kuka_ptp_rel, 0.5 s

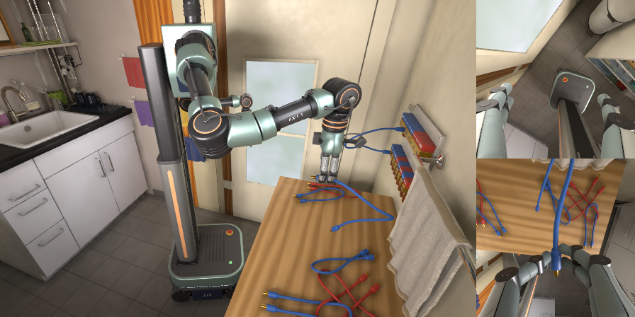R joints 11 62 102 64 -106 115, 436 -492 1127, 0 0 -100, -24 -97 0, 10, tips 0 -14 144, 12 12 146, -12 14 146. L joints -27 6 122 5 -95 107, 273 254 893, 0 0 -100, 25 -97 0, 126, tips 0 75 145, 12 -74 147, -12 -74 147. Torso joints 880. Base. Camera 169 -1044 1523, 3 86 -51, 100 -5 -2

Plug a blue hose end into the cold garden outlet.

R: PTP_REL {A1 0.24, A2 -0.32, A3 -0.42, A4 -0.32, A5 -0.15, A6 -0.39}
R: GRIP(0.0)
L: PTP_REL {A1 0.18, A2 -0.33, A3 -0.10, A4 -0.34, A5 -0.15, A6 -0.18}
SET_base({forward 0.7, left -4.7, turn_left 1.54})
